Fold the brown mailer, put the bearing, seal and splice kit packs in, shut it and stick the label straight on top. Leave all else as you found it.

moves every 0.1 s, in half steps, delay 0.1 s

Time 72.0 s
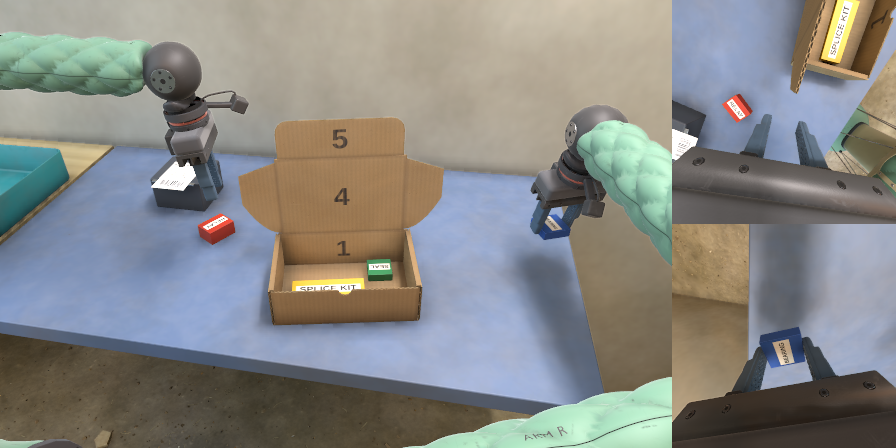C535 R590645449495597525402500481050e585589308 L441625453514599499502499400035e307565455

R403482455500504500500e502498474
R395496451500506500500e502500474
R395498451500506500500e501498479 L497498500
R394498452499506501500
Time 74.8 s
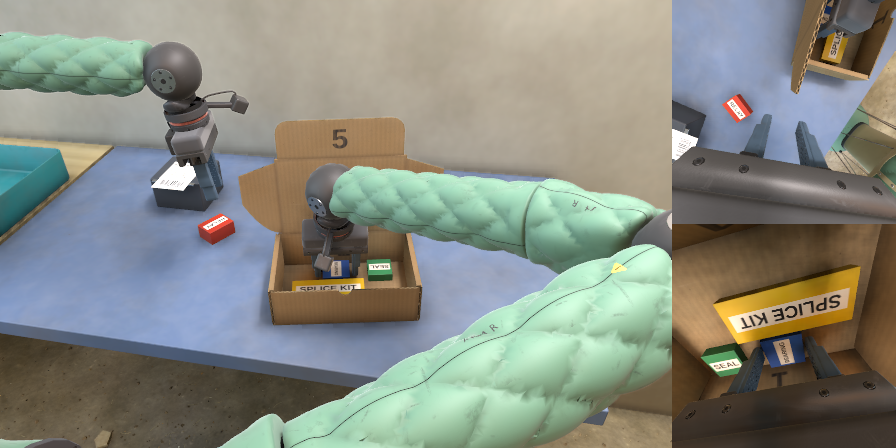C535 R494665444499597525400500498058e575580339 L442625453514599499502499400035e308565455

R498402482e499470477 L531496496
R502396480e496464475 L510496498
R511410483500492500500e501474470
R525436485499484499477
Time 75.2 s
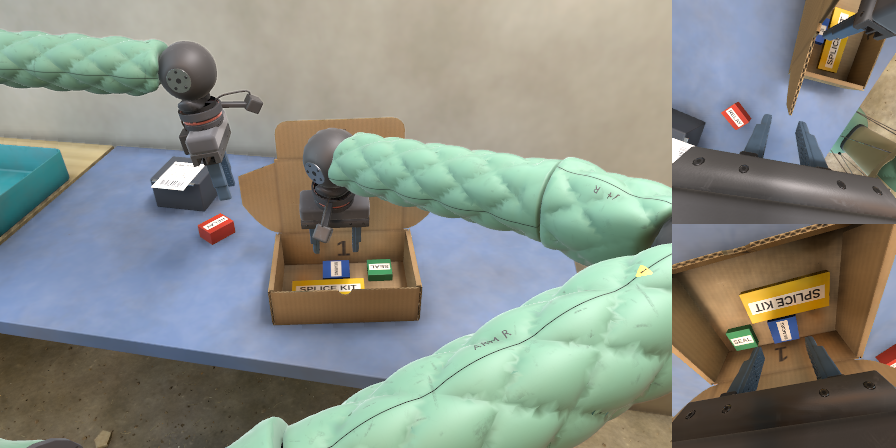C535 R494646440499597526400500498058e576574332 L447625453514599499502499400035e313565456

R544460489497474497500
R554474493497466497500
R559482493499462499500
R559482493499462499500
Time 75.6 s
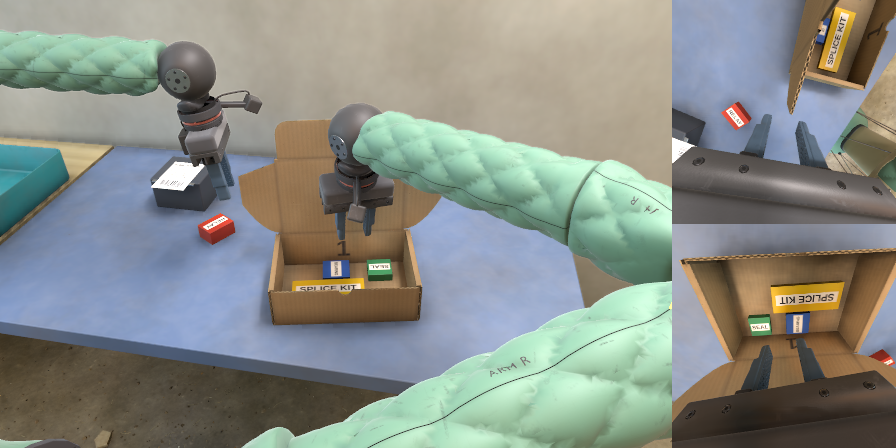C535 R504639438495597524403501478035e578574323 L447625453514599499502499400035e313565456

R558480491497462497500e512518473
R559478493497462497500e508512477
R558480491497462497500
R561482491498462496500
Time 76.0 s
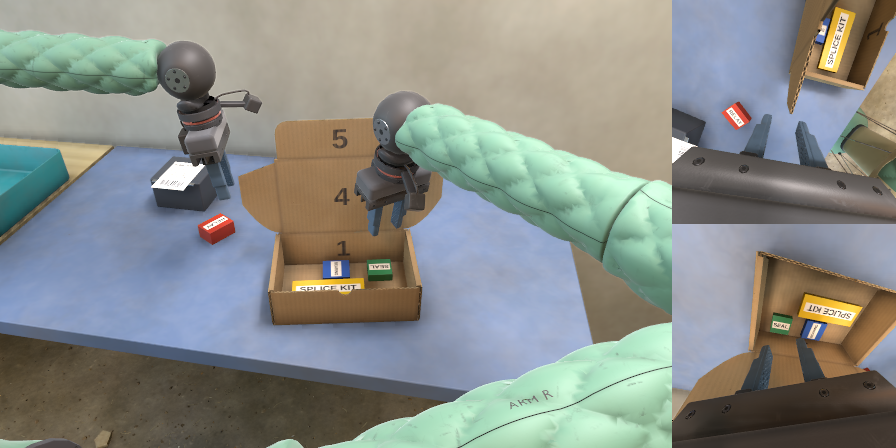C535 R517635437490597520412501452035e581578315 L447625453514599499502499400035e313565456

R561482491498462496500
R561480491497462497500
R559480493497462497500e503508494
R559480493497462497500e501504496
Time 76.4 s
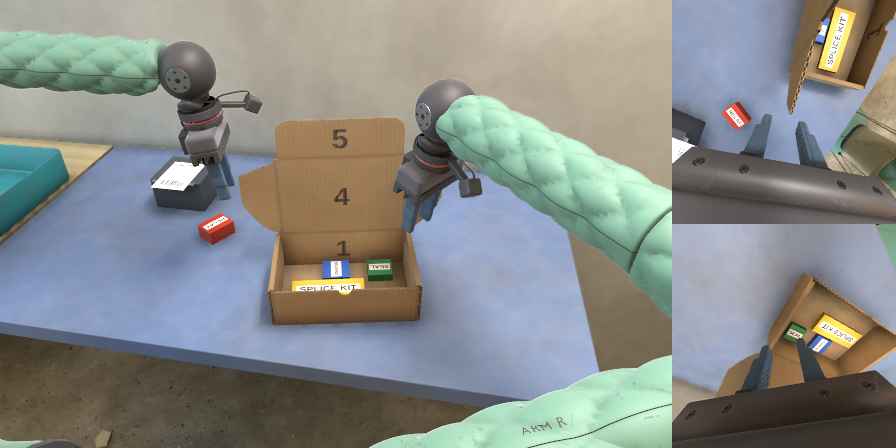C535 R530632435487598515429501430035e583582310 L447625453514599499502499400035e313565456

R559480493497462497500e501506501
R556480496497462497500e502506504
R548482504497462497500e499504518
R539484514497462497500e495496531
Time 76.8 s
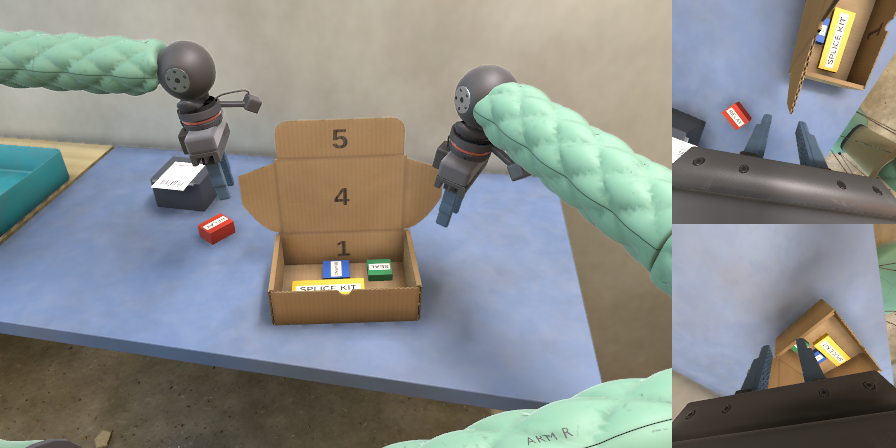C535 R542629434485598510451501413035e584583307 L447625453514599499502499400035e313565456

R523486530498462496500
R514486543498462496500
R504488554497462497500
R500486561497462497500
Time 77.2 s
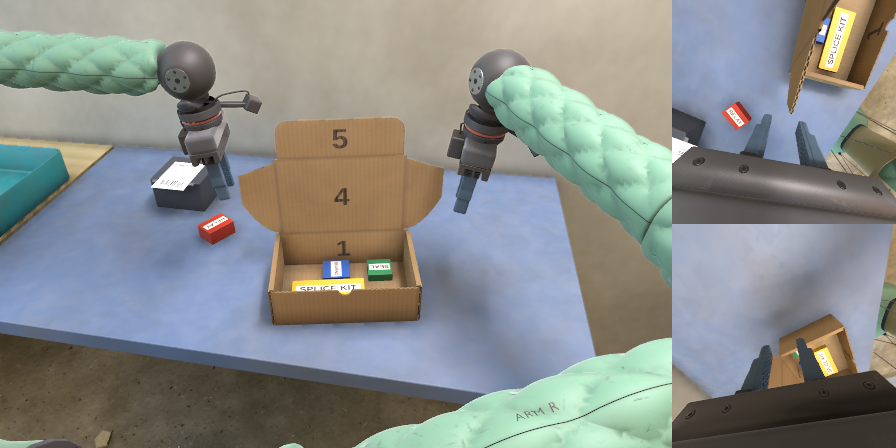C535 R547626442485599504476500403035e582582314 L447625453514599499502499400035e313565456

R497488558497464497500e475484581
R497488552500468497500e475484576
R498492531500482497500
hold
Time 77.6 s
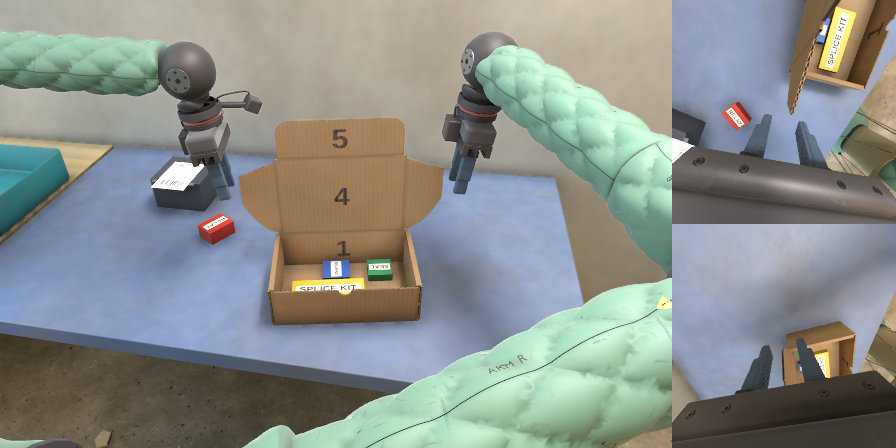C535 R548625453486599498500498400035e578579328 L447625453514599499502499400035e313565456

hold
R497496497
hold
hold
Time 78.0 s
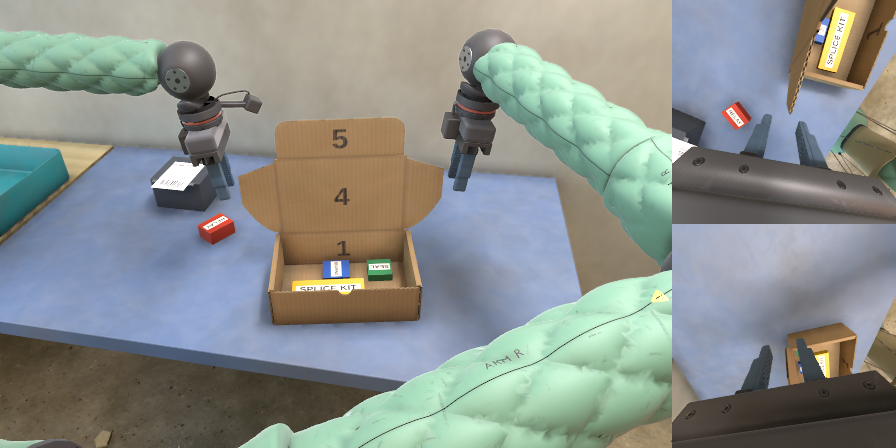C535 R548625454486599498501498400035e578578330 L447625453514599499502499400035e313565456

R497496500
L497498500
hold
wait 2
R477498498 L516496498
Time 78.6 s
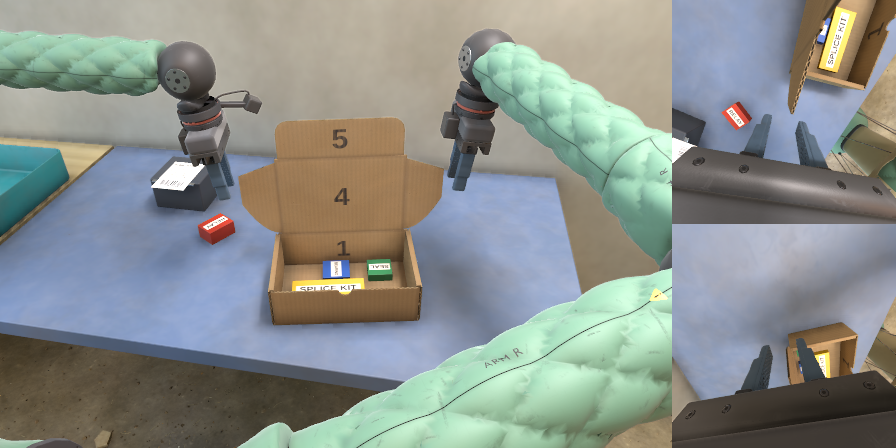C535 R547625454486599498501498400035e578578330 L447625453514599499502499400035e313565456

R459498497501500501500 L537496499e550500509
R450496497 L548496499e560498510
R456496497 L542496499e555502508
R469496498 L525496499
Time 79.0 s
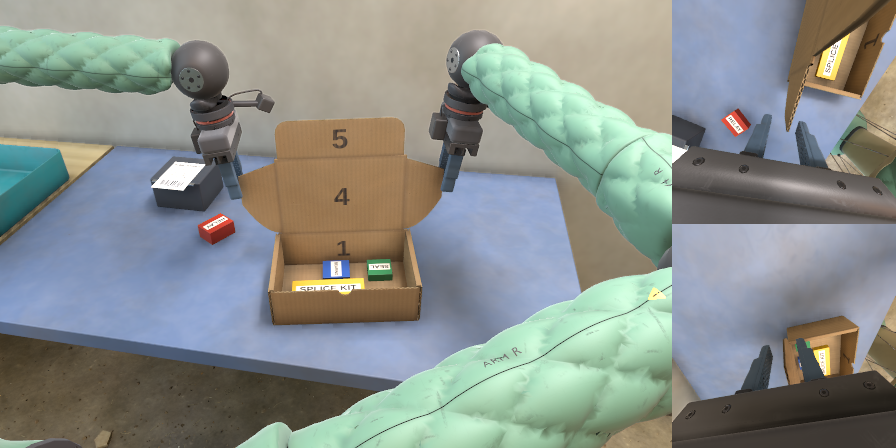C535 R541625454486599499501499400035e577578331 L453625453514599499502499400035e319563456

hold
hold
R496496499500500500465 L496496499500502500465
hold
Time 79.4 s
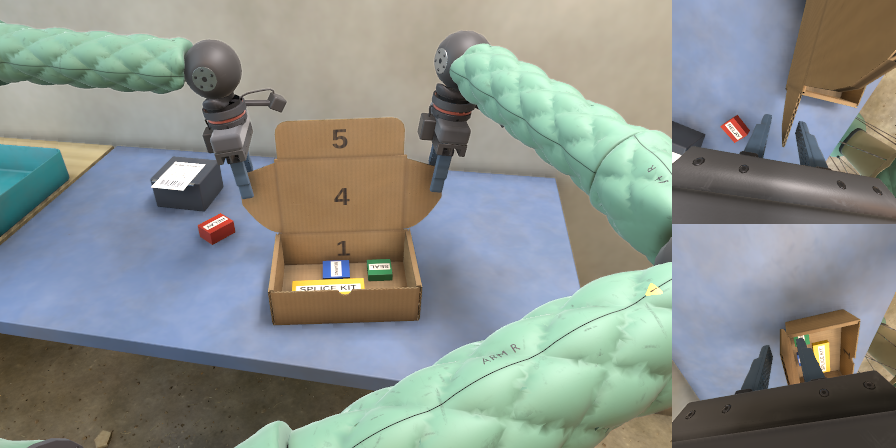C535 R538625454486599499501499400035e577577332 L457625453514599499502499400035e323563457

L499498499
R499496499
hold
hold
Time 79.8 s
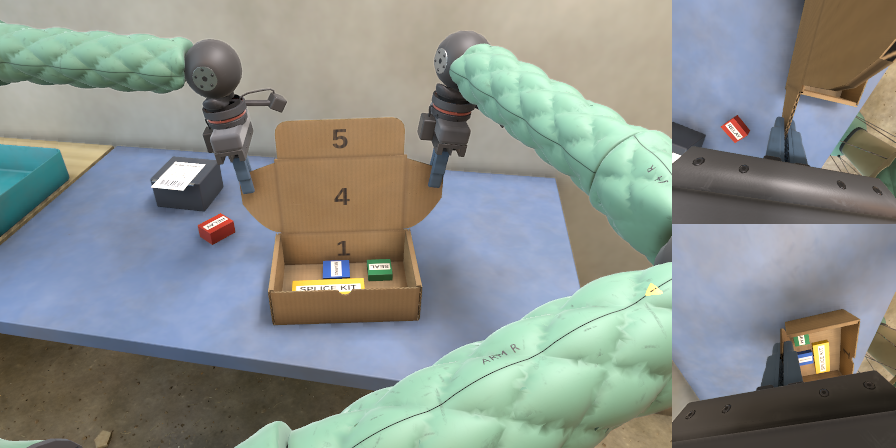C535 R538625454486599499501499400002e577577332 L457625453513599499501499400002e323563457

R497496497500502500500 L497498497501496499500
R497494492501516499500 L497496492501484499500
R497494486501530499500 L498496487500470500500
R497494483500538500500e501496493 L501496484500462500500e515482495
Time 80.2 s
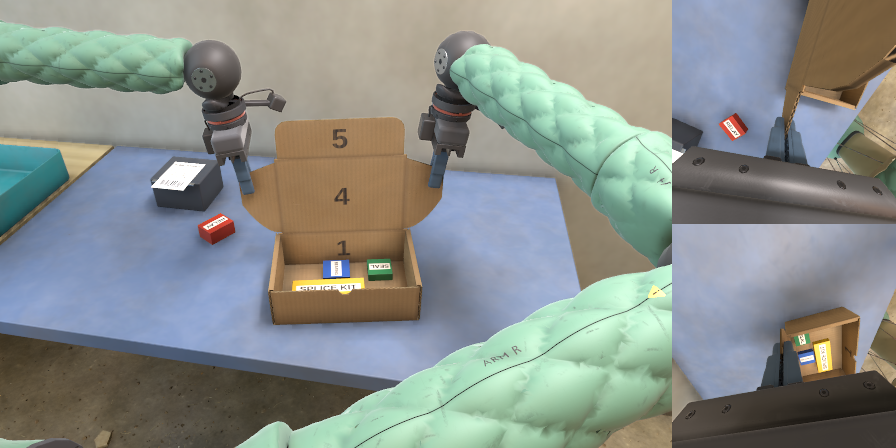C535 R538625453486599500494499400002e577577331 L457625452514599500508499400002e323563457

R495494485500540500500 L502496483500458500500
R493494487499540499500 L502496486500458500500
R490496488499540499500 L503496489500460500500
R490496490500542500500 L504496490500460500500
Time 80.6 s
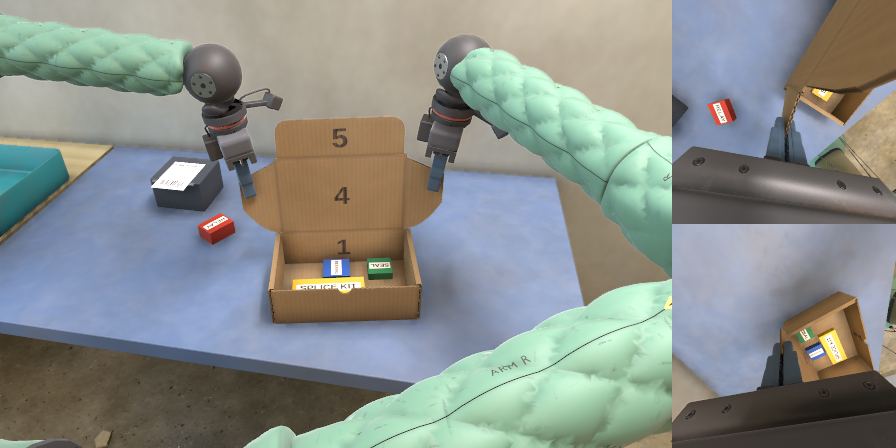C535 R537625450487599504466499406002e578577326 L457625449513599504536499407002e324558455

R490494488500540500500e499494499 L507496490501460501500e528478491
R488494489499540499500e497490500 L508496488500460500500e531476491
R487494490499540499500e496490504 L508496491500460500500
R484496493500540500500 L507496493501460501500
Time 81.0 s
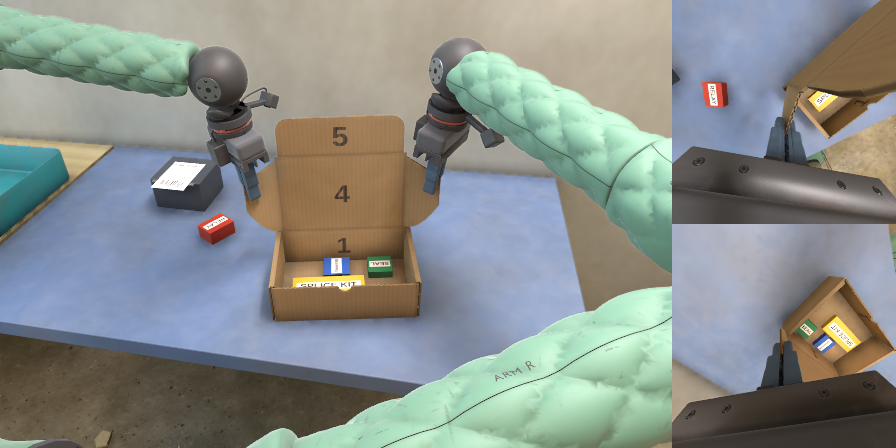C535 R535624448489599507440499420002e579575323 L459624448511599507561499421002e327552452

R486496495500538500500 L510498495501462501500
R484494496499538499500 L511496494500462500500
R483494495499540499500 L513496495500460500500
R481496493500540500500e495488509 L511496497501460501500e539480490
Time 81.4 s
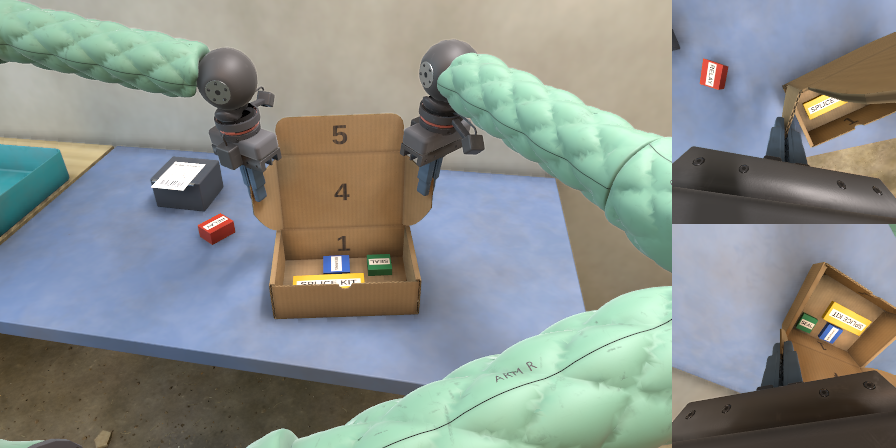C535 R533624447491599510421499439002e579574322 L462624447508599510581499441002e332548450

R481496493500540500500 L514496497501460501500e541480489
R482494496500538500500 L514496494503460500500e542484490
R480496495500540500500 L513498495503460500500e542486490
R481496493503538500500 L514500494506462500500e544482489
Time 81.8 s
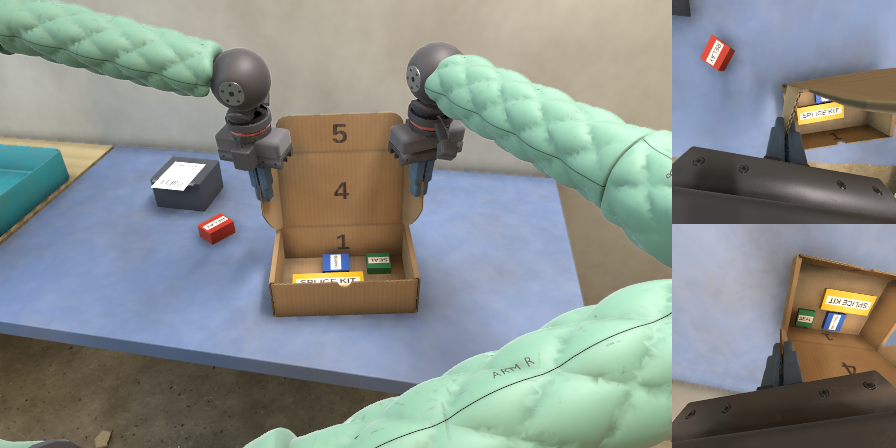C535 R530624447495599512407499464002e578571322 L465624446504599512594500467002e338543447

R480498489506540500500 L514500491508462500500e548478485
R481500485513536501500 L514502485516464498500e552470477
R484506479520532502500 L512508481521468498500e556464470
R485510475527526503500 L511510477530474498500e558460464
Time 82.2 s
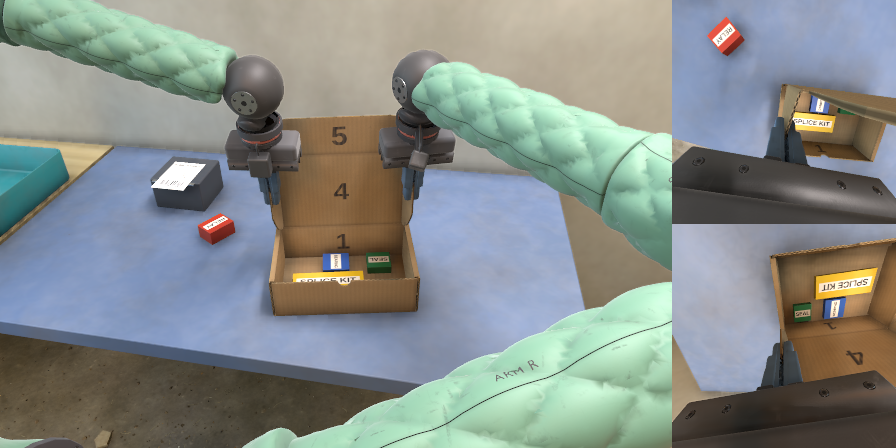C535 R526625445499598520400501491002e578570319 L468625444501598519600500493002e345537443

R488514472531522505500 L508514474535480498500e564458459
R492516473534512505500 L503518473537488499500e565458454
R494522475537504502500 L499522475540494499500
R496524475537502502500 L498526476541498500500
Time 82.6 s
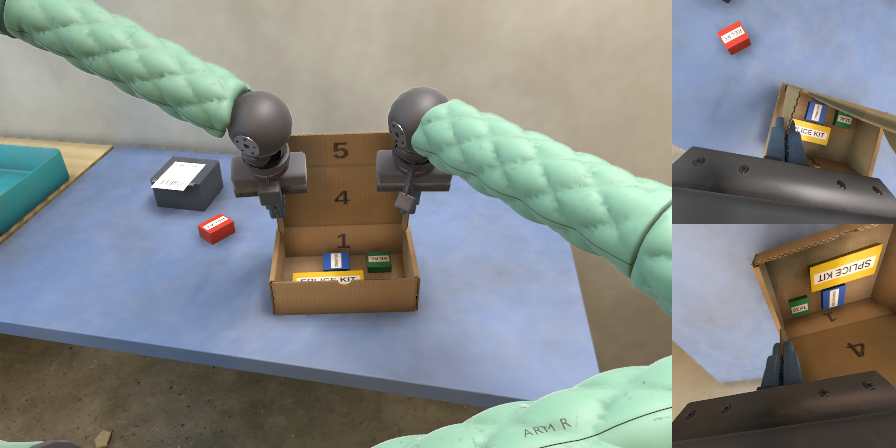C535 R525629439500590543400499503002e582577306 L470629439499591542600499505002e355527434

R498526476537500502500 L498526476541500500500
R498526479535498500500 L498526479540500502500
R498528479535498500500 L495528482540500502500e593480445
R498530482537498499500 L495530485541502503500
